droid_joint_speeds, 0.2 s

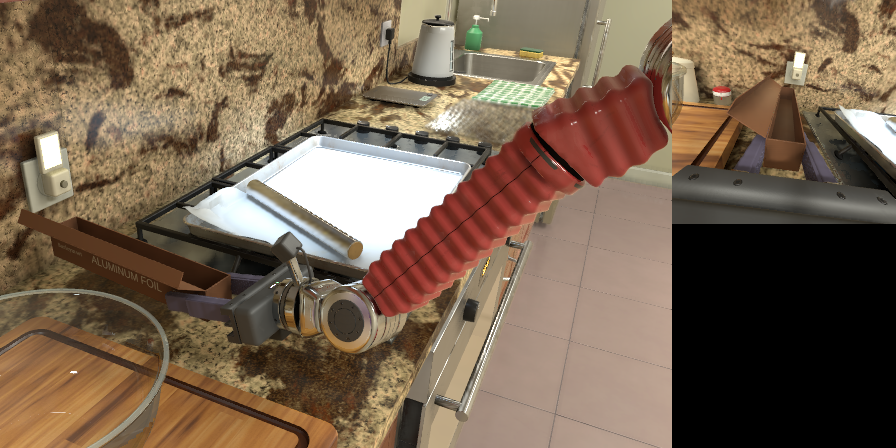R joints -47 30 113 27 -40 163, 599 502 67, 84 47 -25, 49 -87 1, 49. Camera -106 695 530, 77 -46 -44, -49 -87 5

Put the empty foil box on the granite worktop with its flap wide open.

[0.00, 0.27, 0.00, -0.18, -0.23, 0.21, 0.64]
